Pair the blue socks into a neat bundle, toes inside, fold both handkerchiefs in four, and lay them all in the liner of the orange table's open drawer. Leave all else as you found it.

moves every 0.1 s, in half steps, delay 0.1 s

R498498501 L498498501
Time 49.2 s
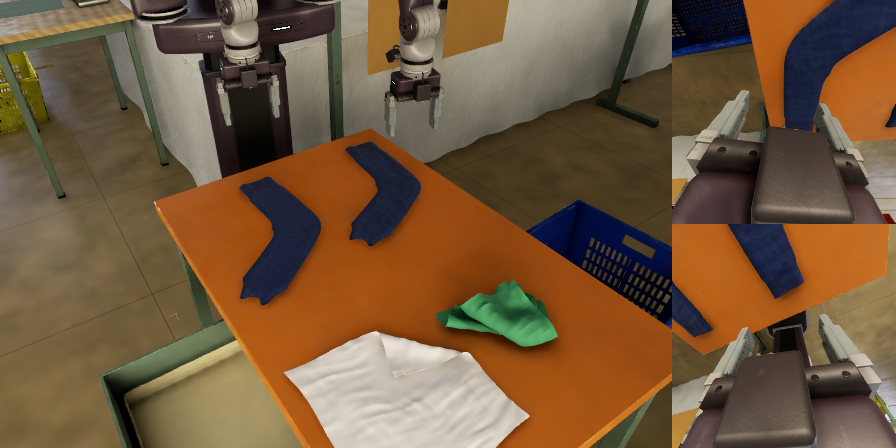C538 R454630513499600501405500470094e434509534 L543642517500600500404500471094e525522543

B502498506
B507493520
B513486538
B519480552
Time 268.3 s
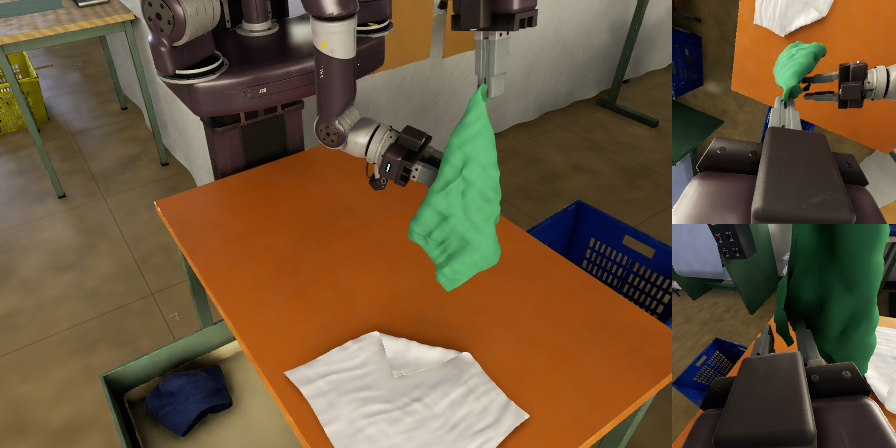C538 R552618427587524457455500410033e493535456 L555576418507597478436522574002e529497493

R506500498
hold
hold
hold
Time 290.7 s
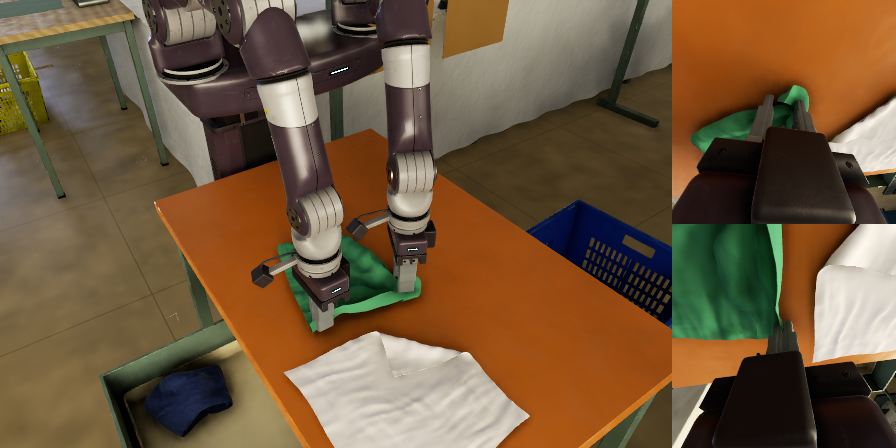C538 R493666398500600500553500415002e477545423 L530666421500600500508500400030e524550459

L503440503500528500500
L502456506500548500500
L502472506500560500500
L504484505500560500500
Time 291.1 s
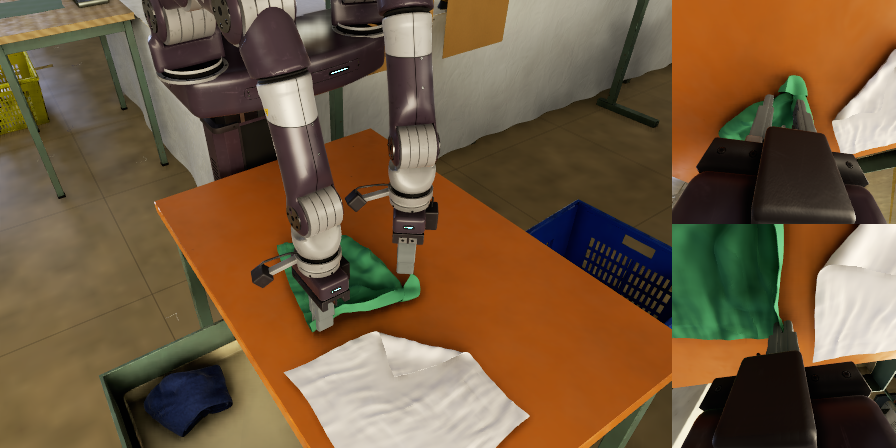C538 R493666398500600500553500415002e477545423 L531654422500600499476499403030e524539461

L504494505502560499500
L503496503500560500500
L501496504500560500500
L502496506500560500500
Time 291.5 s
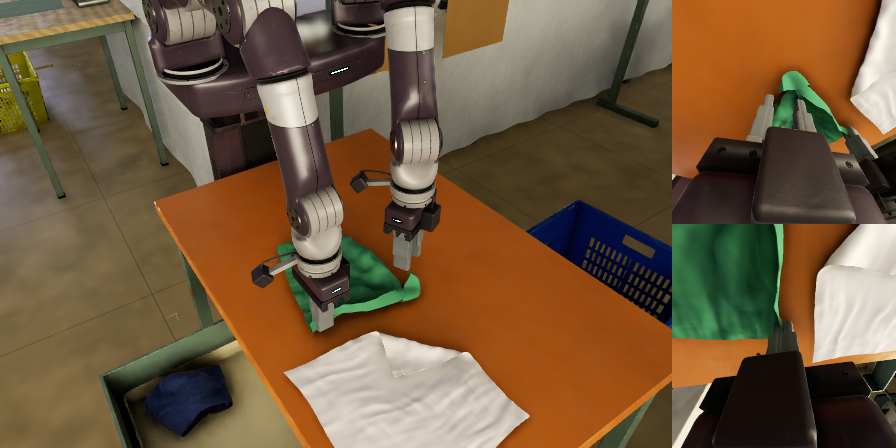C538 R493666398500600500553500415002e477545423 L531654422500600500438500422030e525539462

L502496506500562500500
L504496505500562500500
L502498506500560500500
L502498506500560500500
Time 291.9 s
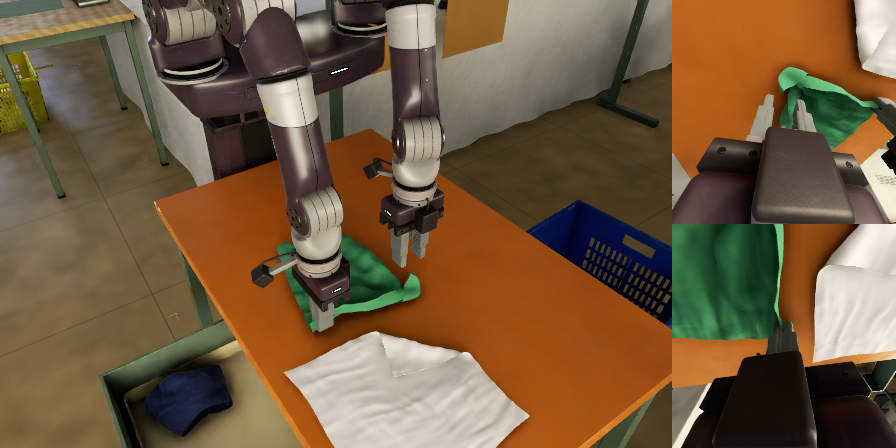C538 R493666398500600500553500415002e477545423 L532653423500600500410500457030e525538462

L502496506500560500500
L504496505500560500500
L504496505500560500500
L504496505500562500500
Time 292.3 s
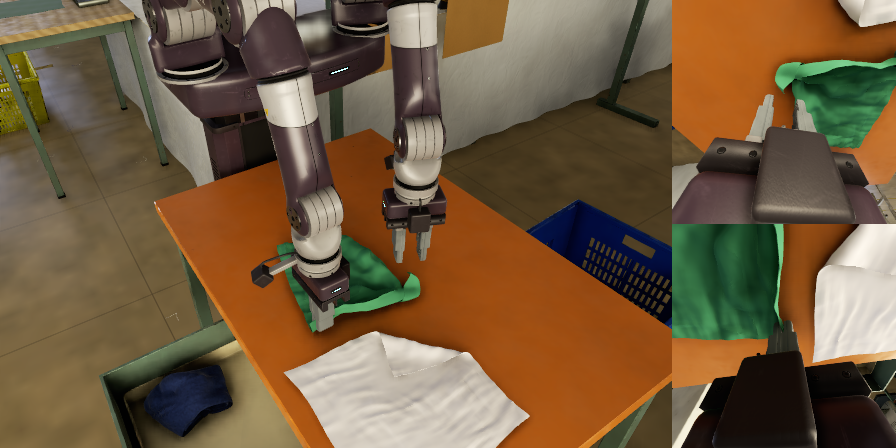C538 R493666398500600500553500415002e477545423 L533653424500600500400500500030e526538462

L502496506500562500500
L502496506500560500500
L502496506497560500500
L502498506498560501500
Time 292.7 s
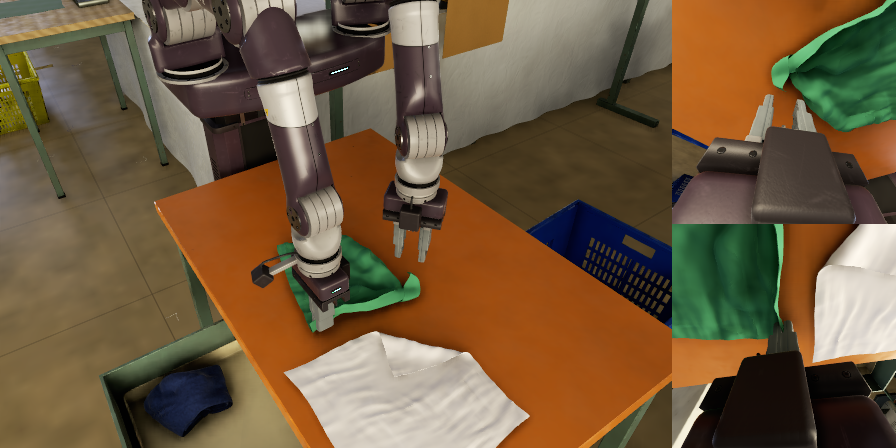C538 R493666398500600500553500415002e477545423 L533652424500600500408500538030e526537462

L504498507500560500500
L504496505500556500500
L503496503500536500500
L500498503
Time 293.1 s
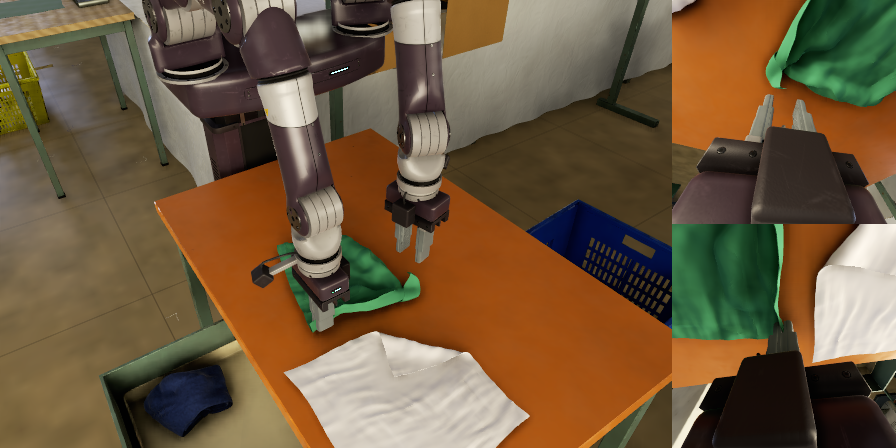C538 R493666398500600500553500415002e477545423 L534652425499600500431500572030e527537463

hold
hold
R498508504
R498516504
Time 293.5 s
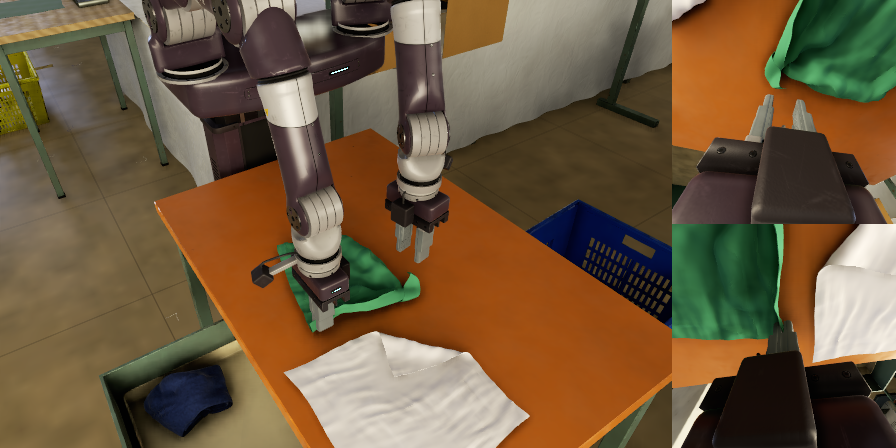C538 R493666398500600500553500415002e477545423 L534652425500600500432500574030e527537463

R498512504
hold
hold
hold
R500498503500500500514
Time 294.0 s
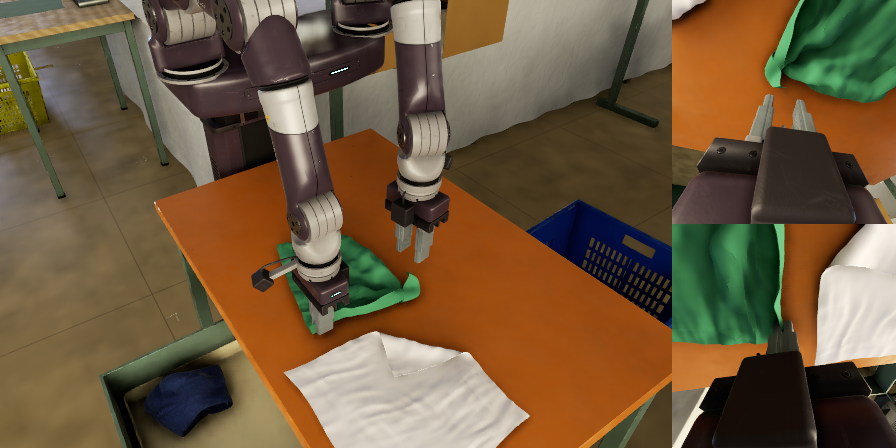C538 R493669399500600500553500415002e477547423 L534652425500600500432500574030e527537463

hold
hold
hold
R505488493500498500500 L488496510499494498500
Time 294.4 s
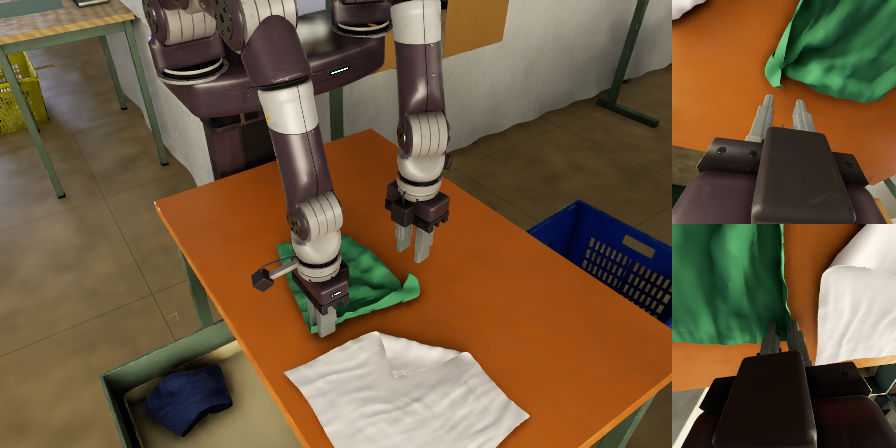C538 R493669399500600500553500415016e477547423 L534652425500600500432500574030e527537463

R515470477500494500500 L464494528499482498500
R516458476500480500500 L440492543500468500500
R506462492500462500500 L425490553500460500500
R498474504500448500500 L416490555500456500500
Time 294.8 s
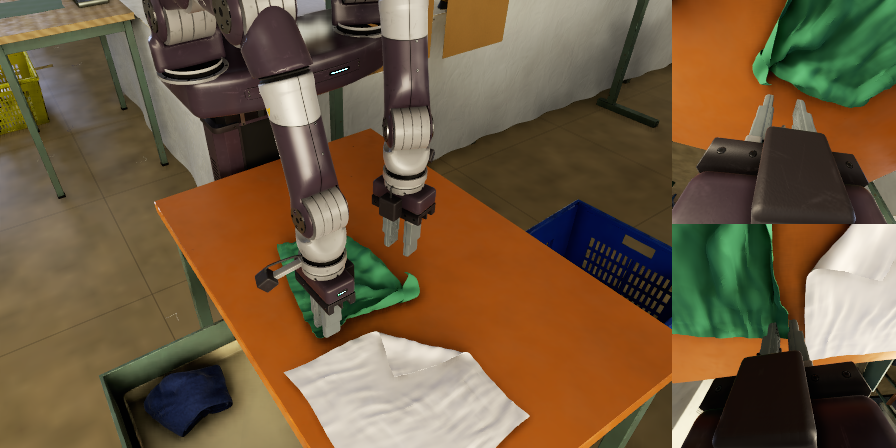C538 R496663395500600500562500421016e476543423 L525651431500600500421500562030e519532465

R496484508500442500500 L413492558501452502500
R496492508500442500500 L412498551501450502500
R498492507500442500500 L409508538501448502500
R496492508500442500500 L408516531501448502500
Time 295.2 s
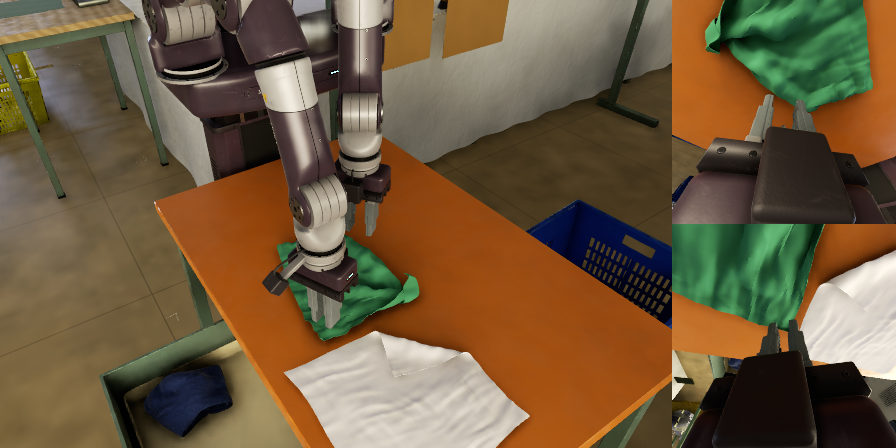C538 R495660396500600500586500449016e476542424 L509650441500600500406501535030e510528467

R495492510498444501500 L408518528501448502500
R495494510498444501500 L408518528500448500500
R498492510500442500500 L408518528500448500500
R498492510500442500500 L417516526500452503500
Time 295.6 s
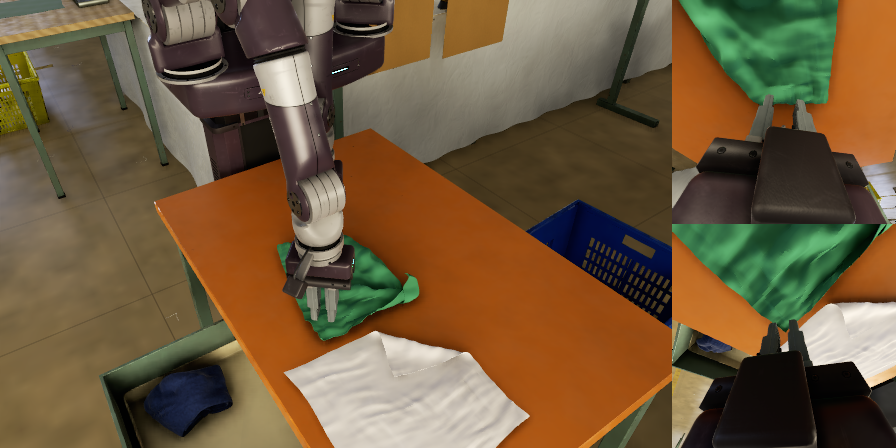C538 R494659397500600500599500488016e476540424 L490654447501600500400501498030e495531469

R496492508500442500500 L432514521500460503500
R498494507500456500500 L455510515500474503500
R500496506500478500500 L480504507
L494500502500498500500
